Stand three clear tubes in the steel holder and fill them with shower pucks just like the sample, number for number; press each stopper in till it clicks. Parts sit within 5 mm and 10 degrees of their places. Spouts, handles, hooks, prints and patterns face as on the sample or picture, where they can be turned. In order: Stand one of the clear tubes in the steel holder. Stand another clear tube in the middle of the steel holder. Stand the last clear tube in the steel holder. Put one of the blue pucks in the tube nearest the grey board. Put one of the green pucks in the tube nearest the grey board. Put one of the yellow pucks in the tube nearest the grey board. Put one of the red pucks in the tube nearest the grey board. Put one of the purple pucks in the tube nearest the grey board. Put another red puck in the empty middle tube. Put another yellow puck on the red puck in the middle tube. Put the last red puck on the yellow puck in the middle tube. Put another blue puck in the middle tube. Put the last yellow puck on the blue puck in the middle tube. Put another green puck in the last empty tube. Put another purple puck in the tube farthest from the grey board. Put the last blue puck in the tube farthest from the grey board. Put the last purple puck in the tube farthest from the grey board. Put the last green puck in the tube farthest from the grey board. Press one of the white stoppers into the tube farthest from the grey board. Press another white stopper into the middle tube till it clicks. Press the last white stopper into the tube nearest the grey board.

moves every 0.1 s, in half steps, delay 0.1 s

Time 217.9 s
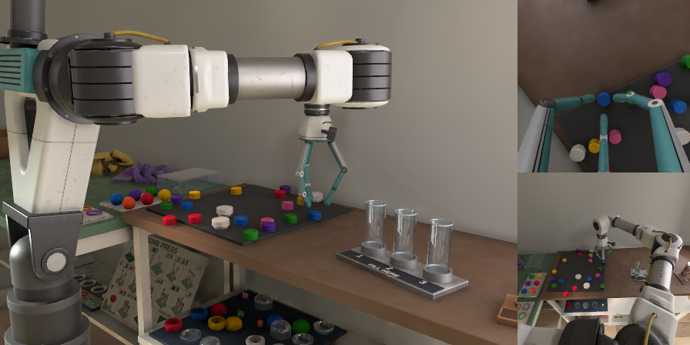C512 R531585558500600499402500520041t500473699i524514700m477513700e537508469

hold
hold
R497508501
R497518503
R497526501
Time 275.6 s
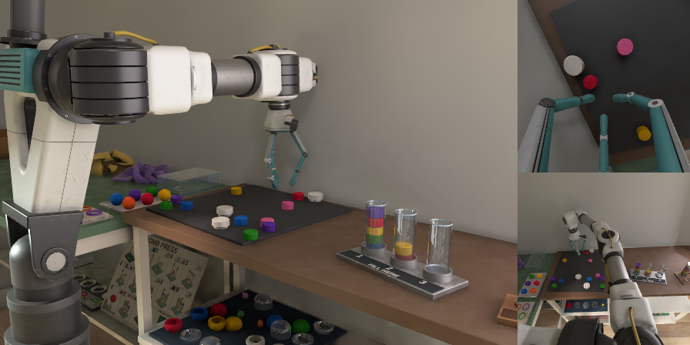C512 R514584610504600504400503508041t500473699i523514700m477514700e504509517

R522490483498464495500
R523496486496460494500
R521498485497458492500
R521500485497456492500
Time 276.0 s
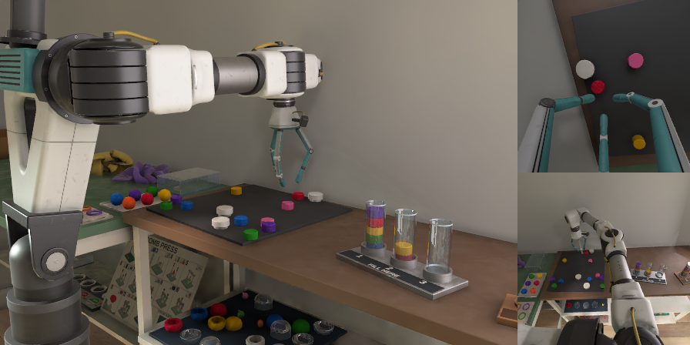C512 R518583607506600504401506489041t500473699i523514700m477514700e507507515

R521502485497456492500
R521504485497458492500
R520510487498470495500
R515516489499480497500
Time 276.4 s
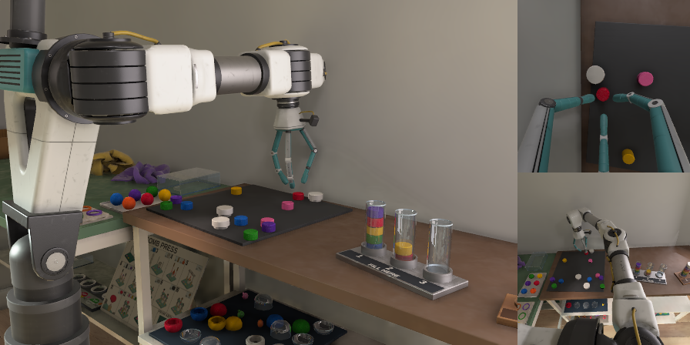C512 R522583605509600504407509466041t500473699i523514700m477514700e509507513

R510514491
hold
hold
hold
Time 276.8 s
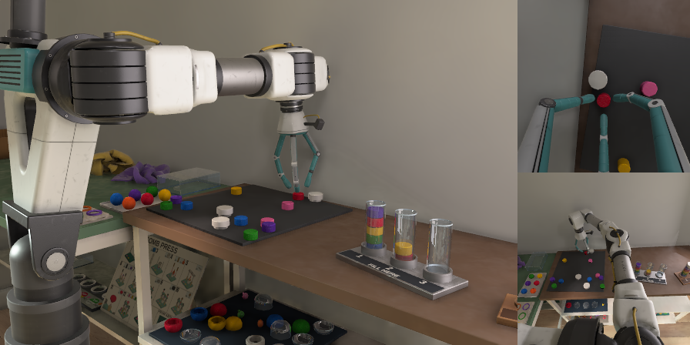C512 R524585604509600504409510460041t500473699i523514700m477514700e511508511

hold
R497510501501500498500
R499520502501502498500
R499530502
R499530502t500502500i498498500m503499500
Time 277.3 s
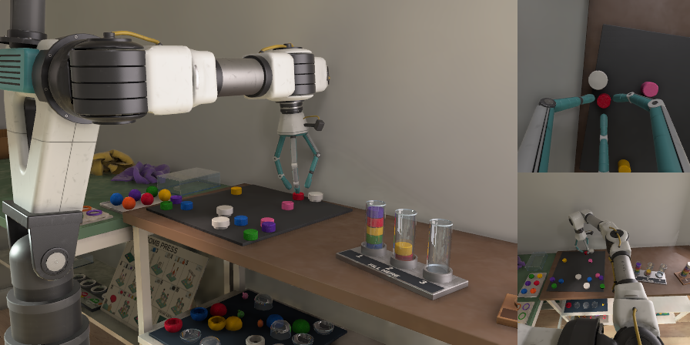C512 R524587604510599504409510460041t500473699i523514700m477514700e511509511

R497522501t500508500i493496500m507496500
R498514499t500501500i498499499m502499499
Rt500505499i493496498m507496498
Rt500503500i497498500m503498500
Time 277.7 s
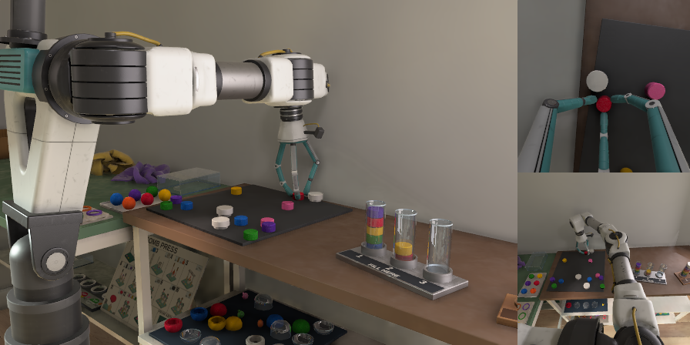C512 R524591604510599504409510461032t500477699i519511699m481511699e511511512

hold
Rt500501500i499499500m501499500
R496490499t500503499i495497498m506496498
R497480497
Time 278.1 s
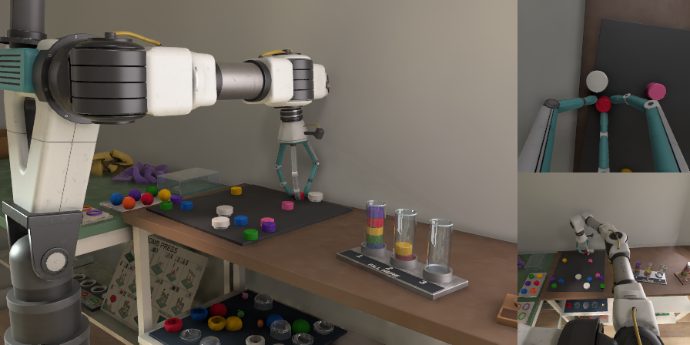C512 R524591604510599504409511461028t500479699i517510699m483510699e511511512

R499456487t500506499i493496498m507496498
R504436467
R517426429
R530428392
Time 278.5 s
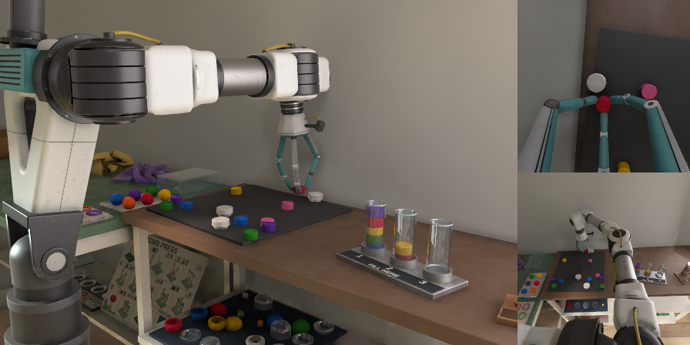C512 R525583600510599504409511461026t500479699i517510699m483510699e516506507

R543440360e597454364
R550450343e592464356
R551460335
R551464335
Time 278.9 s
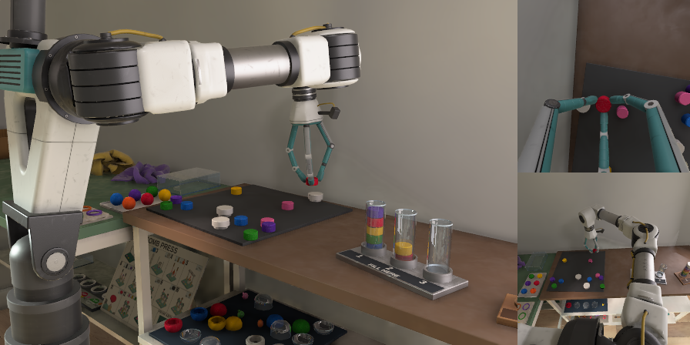C512 R532575579510599505409512461026t500480699i517510699m483510699e528500490

R551464335
R551464335
R551464335
R553464336498500499500
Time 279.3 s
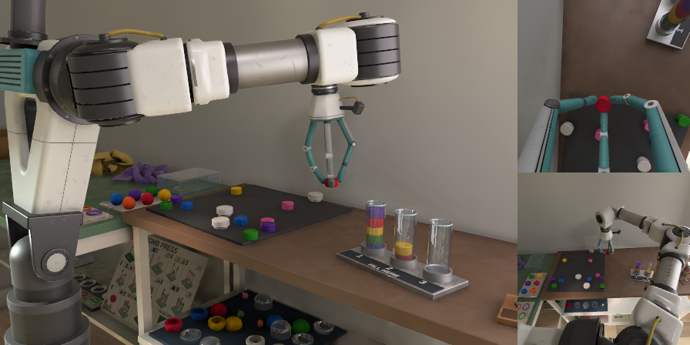C512 R542569549510599505409511461026t500480699i517510699m483510699e540497456

R553464336
R553466336e497494341
R551464335
R551464335
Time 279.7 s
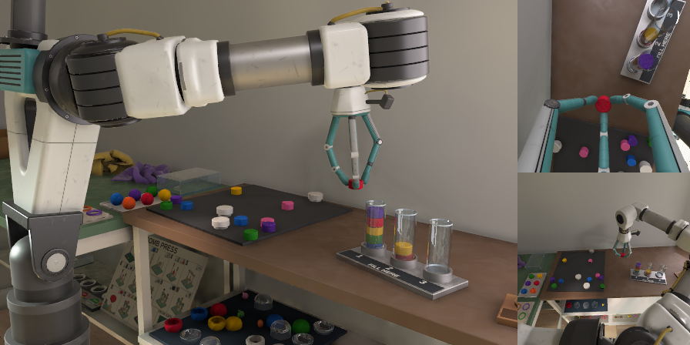C512 R552564522511599505409512461026t500480699i517510699m483510699e540496430

R551466335
R551468340
R545480354
R539490376
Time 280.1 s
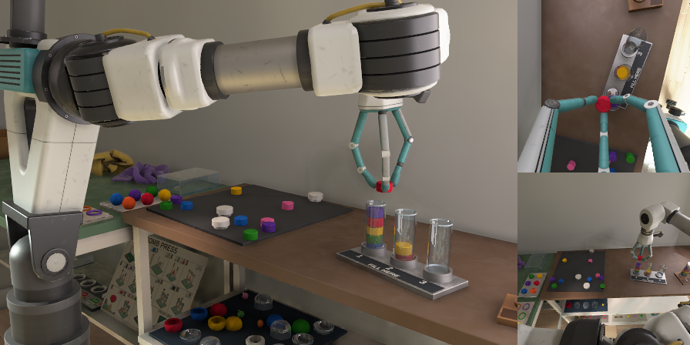C512 R559560499510599505409511461026t500480699i517510699m483510699e536498411

R526510413
R514522448
R504522478
hold
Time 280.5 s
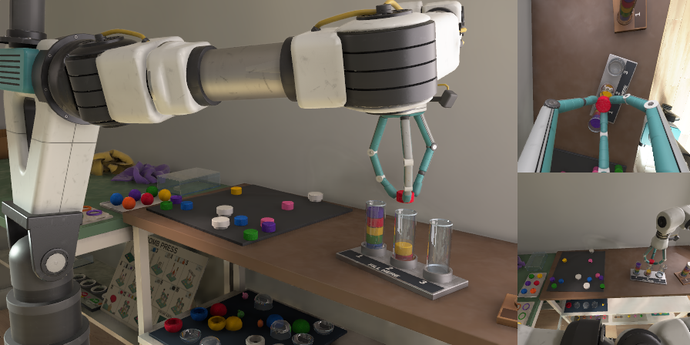C512 R564562484510599504409511461026t500480699i517510699m483510699e530501397

R498504499498500499500
hold
hold
hold
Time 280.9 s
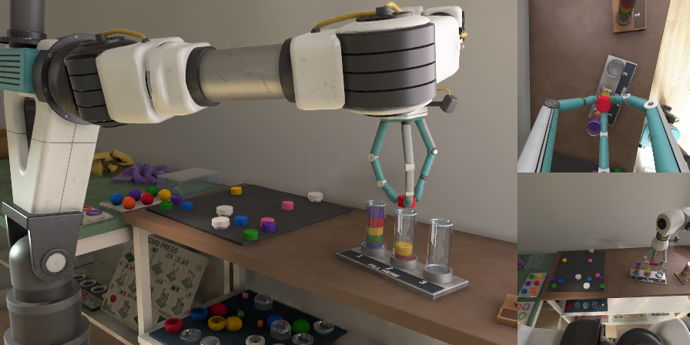C512 R564563484510599504409511461026t500480699i517510699m483510699e530501397

Ri493497498
hold
R497496501
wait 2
R497502501
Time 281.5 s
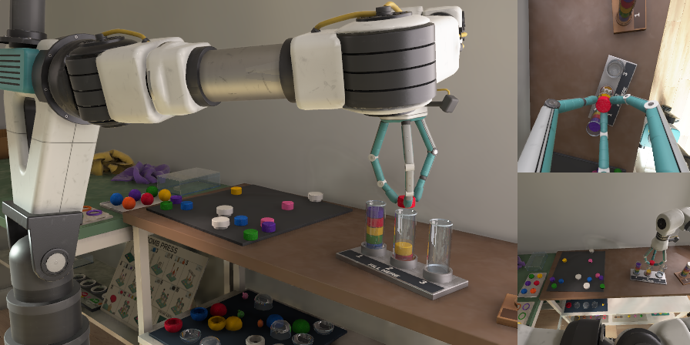C512 R564563484510599504409511461026t500480699i516510699m483510699e531501397

R497506501
R497512501
R497512501t500504499i495497499m506497498
R497510501t500501500i498499500m502499500
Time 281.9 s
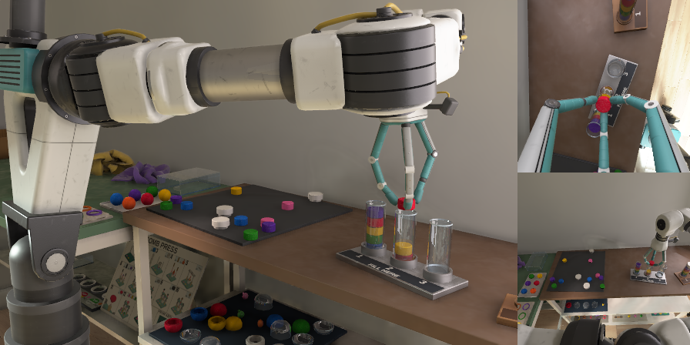C512 R564564484510599504409511461026t500480699i516510699m483510699e531502397

R497506501t500499500i501500500m499500500
Rt500499500i501501500m499500500
Rt500498500i502501500m498501500
R498494499t500497500i502501500m498501500
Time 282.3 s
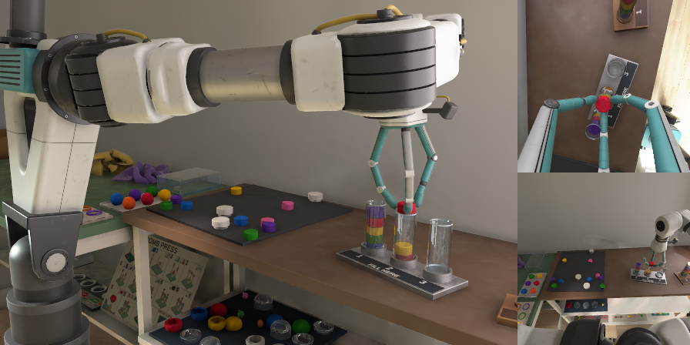C512 R564566484510599504409511461030t500478700i518511699m482511700e531502397

R496488500t500495500i504502500m495503500
R492470503i504502500
R483456510e502484505
R460452529i502501500e507482516
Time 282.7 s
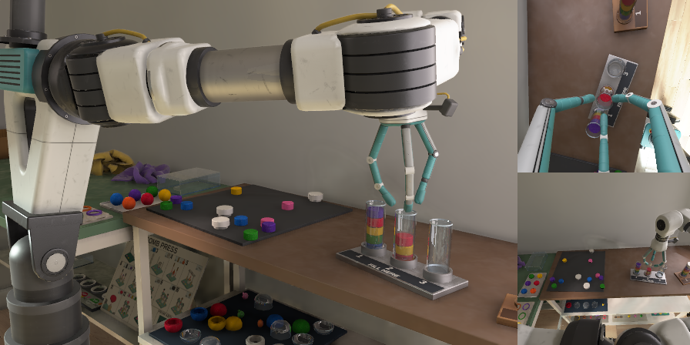C512 R564563484510599504409511461040t500473700i522513700m477514700e531502397

R437462550499500502500e513480531
R410484574e521484549
R390506592499500504500e528490569
R377526602498500506500e531492584
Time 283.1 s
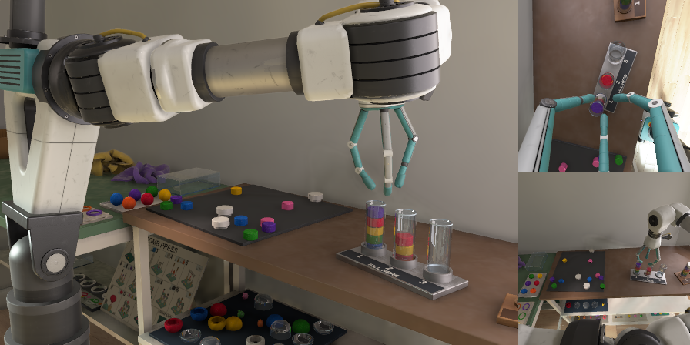C512 R552559494510599503409510461041t500473700i523514700m477514700e534498405

R374534605498500506500e532494599
R373536607500500506500e529496606
R372538606500500506500e526500614
R372538606499500508500e521502620
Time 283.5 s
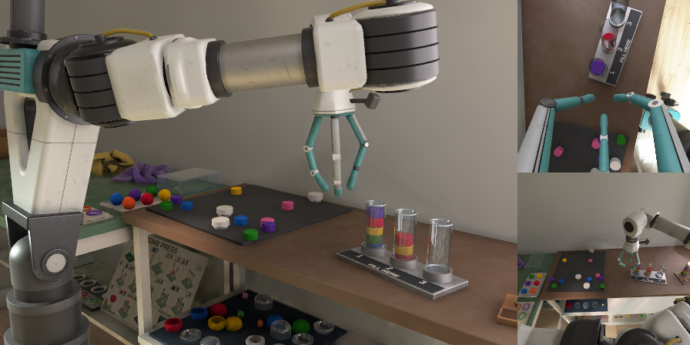C512 R532565512507600502408507461041t500473700i523514700m477514700e539496423

R372538606
R372536606500500506500
R372536606500500506500
R374538605500500506500
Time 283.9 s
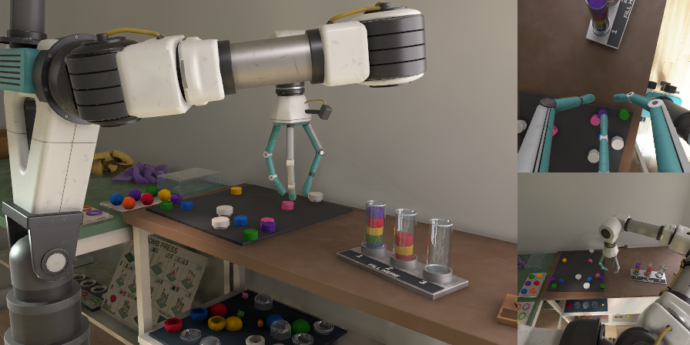C512 R511571529503600501408504461041t500473700i523514700m477514700e541497446

R377540604500500506500
R388544593e474520630
R402548577499500504500e474522608
R432550552
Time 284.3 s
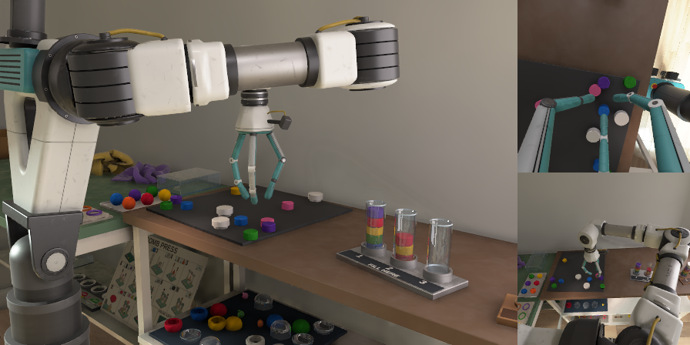C512 R494578543501600500408501461041t500473700i523514700m477514700e538499464

R458546530
R482532512502500501500
hold
hold
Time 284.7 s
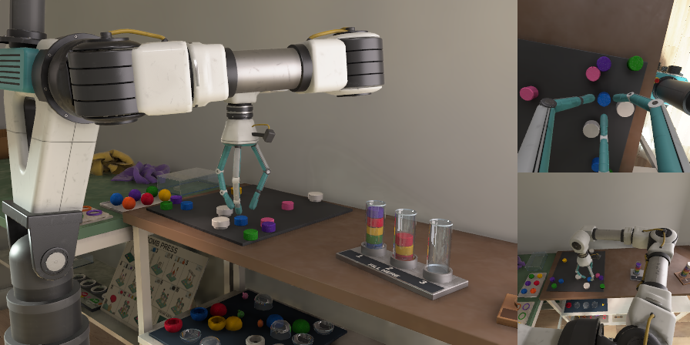C512 R487585548500600500408500461041t500473700i523514700m477514700e535503475

hold
R497498501
hold
R497504501
R496514499
R497526497
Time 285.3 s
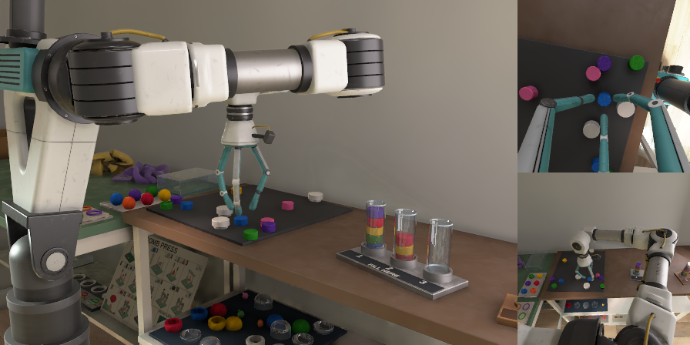C512 R487585549500600500408500461041t500473700i523514700m477514700e535503474

R496532499
R498528499t500505500i495497500m504497500
R497520501i491494500
Rt500505500i496497500m504497500
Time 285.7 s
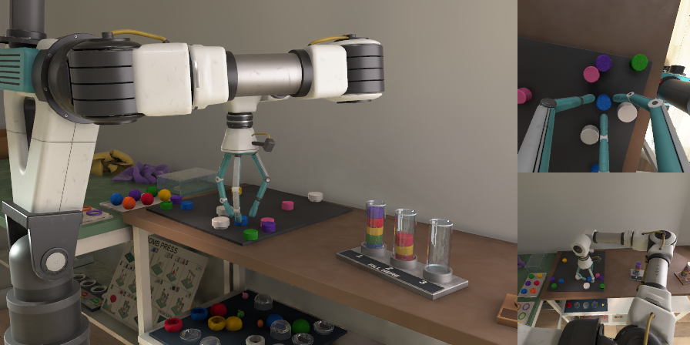C512 R487590548500600500408500461039t500474700i522513700m478513700e535506475

Rt500505500i496497500m504497500
R498500499t500505500m504498500
Rt500503499i496498499m504498499
R498496499t500505498i492496497m507496497
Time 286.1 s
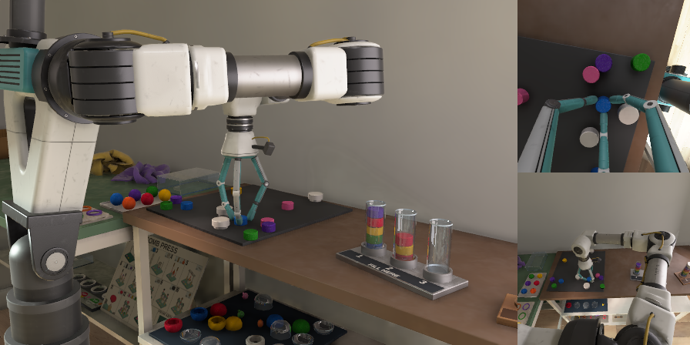C512 R487591548500600500408500461028t500480700i517509700m482511700e535507475

R498490499m507495497
R501472496i493496498
R507450492t500504499i495497499m505496499
R527432476t500503499i496498499m505497499
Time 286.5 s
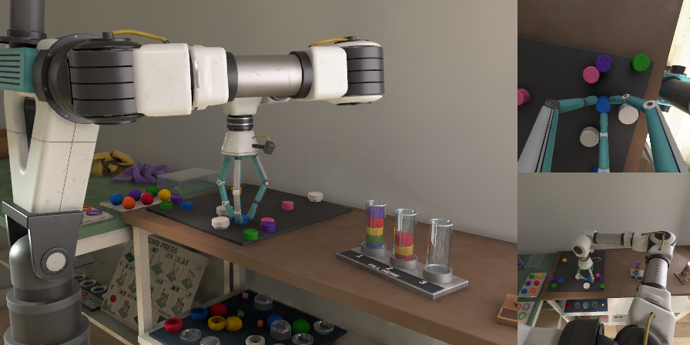C512 R488589548500600500408500461026t500480699i516509699m482510699e536505474

R555424453
R584428430
R605438410e526472366
R615450402
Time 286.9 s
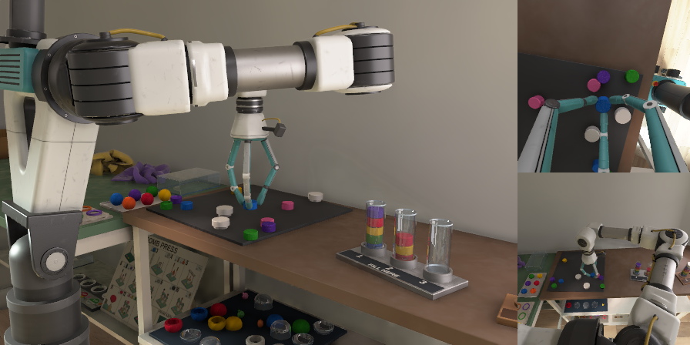C512 R497578540500600501408500461027t500480699i516509700m482511700e539500459

R620456399
R621460397498498499500
R621460397
R621458397
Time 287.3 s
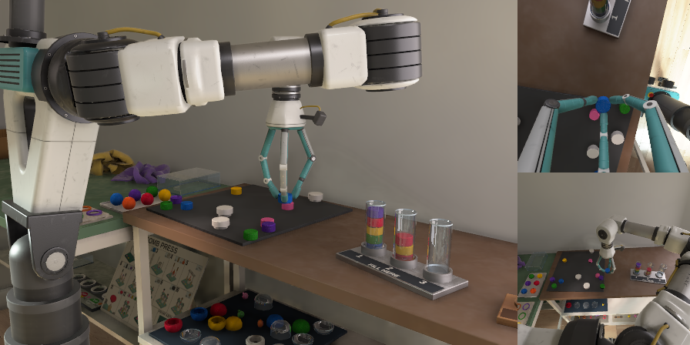C512 R514572526500600501408500461027t500480699i516509700m482511700e541498441

R621458397
R621460397e479500386
R620460399e476500398
R620460399e474500408
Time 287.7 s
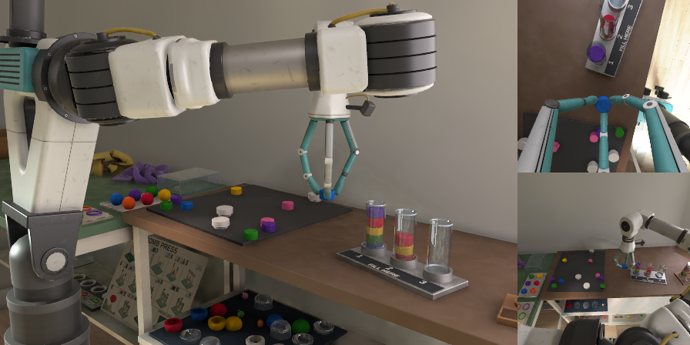C512 R535565509500600500408500460027t500480699i516509700m482511700e539499420

R617460400e475500423
R609468406
R595482418
R572500438
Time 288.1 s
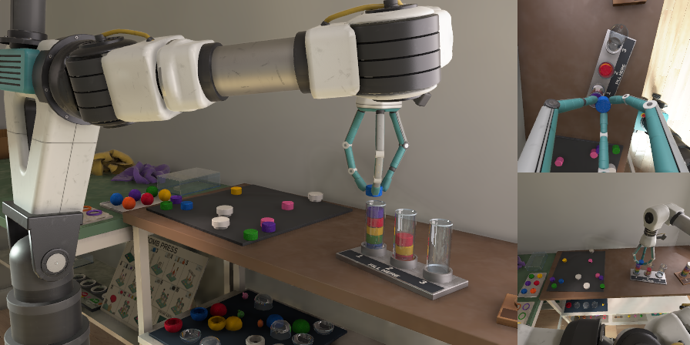C512 R554559493499600500408500460027t500480699i516509700m482511700e535498407

R545518462m505496498
R521522480
hold
R501506498
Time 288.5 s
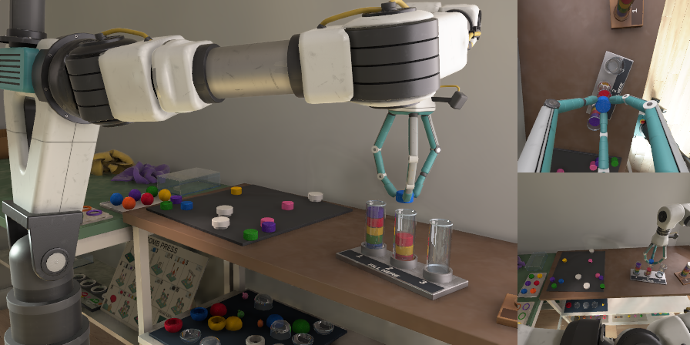C512 R564561485499600500408500460027t500480699i516509700m482510699e533500402

hold
hold
hold
R495504496
R494510493
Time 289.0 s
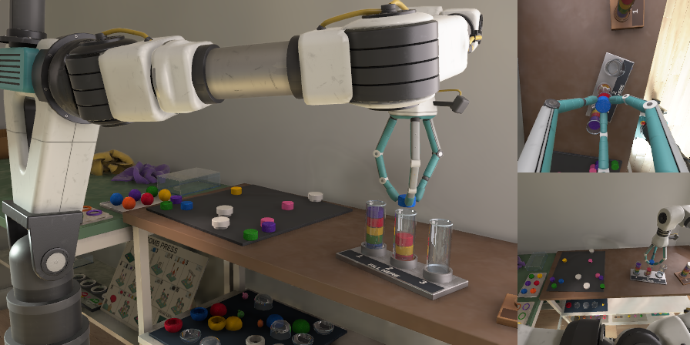C512 R565562484500600500408500460027t500480699i516509700m482510699e533500402

R494516493
R496516499i496498499m504497499
R497514501t500501500i499499500m501499500
R497510501t500499500i501500500m499500500
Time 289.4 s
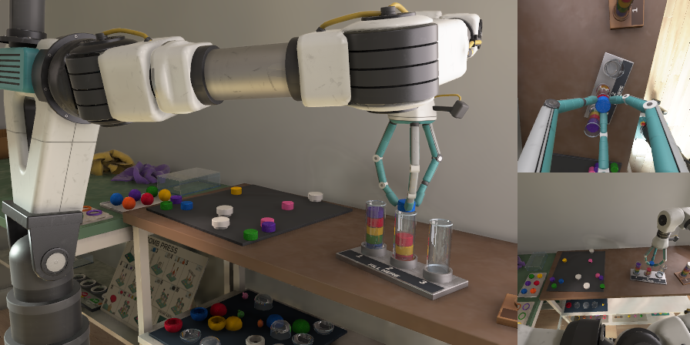C512 R565565484500600500408500460027t500480699i516509700m482510700e533501401

Rt500498500i501501500m499501500
Rt500498500i502501500m498501500
R496492500t500498500i502502500m498501500
R495486502t500495500i506504500m496503500
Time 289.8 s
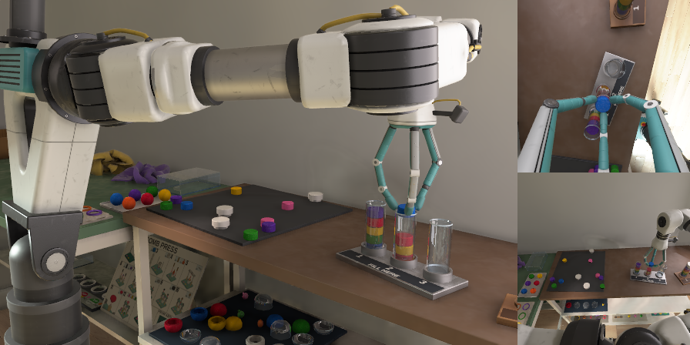C512 R565566484500600500408500460030t500478699i517510700m480511700e532502401

R488476514t500496500m497502500
R478470534
R458474567
R437486598e526484571
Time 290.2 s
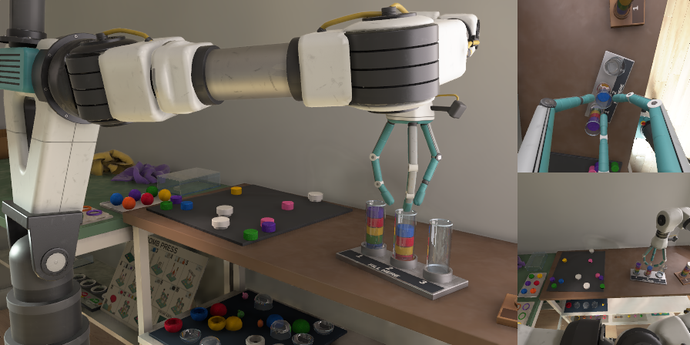C512 R563563486500600500408500460041t500473699i523514700m477513700e534500404

R420502625e530484592
R411514641503500499500e530490607
R406518648e528494619
R406522650e523500626
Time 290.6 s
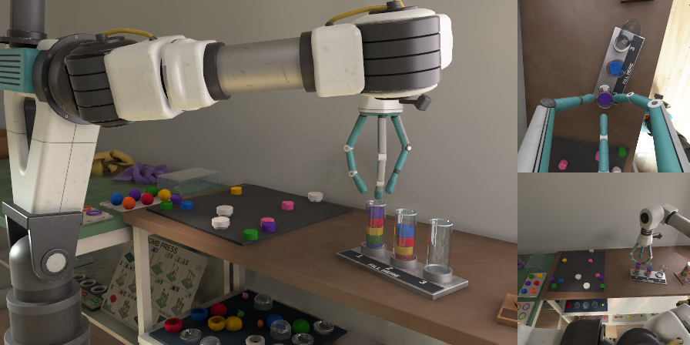C512 R551564506500600500408500460041t500473699i523514700m477513700e539498421

R406522650e516500631
R406522650e508500641
R405522652504500500500e500504640
R404522649e490502643
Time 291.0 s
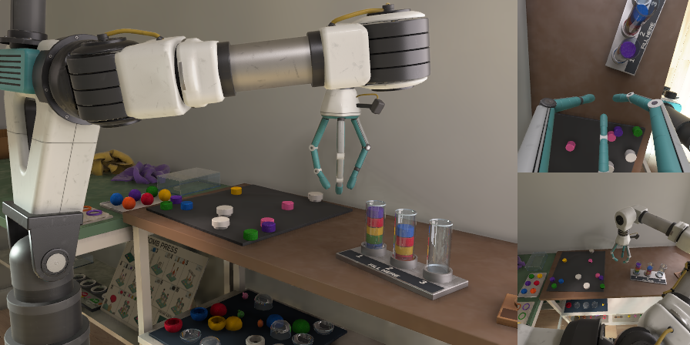C512 R538567528500600501408501460041t500473699i523514700m477513700e541497439

R404522649e482508643
R404522649
R404522649504500500500
R405520652
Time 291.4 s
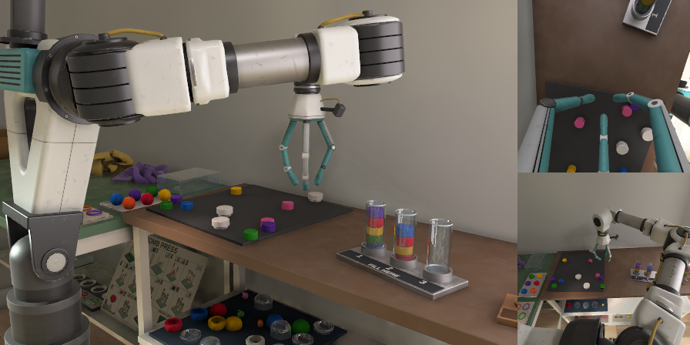C512 R523571552501600502408501460041t500473699i523514700m477513700e538498464

R406520650
R406522650
R406522650504500500500
R404522649
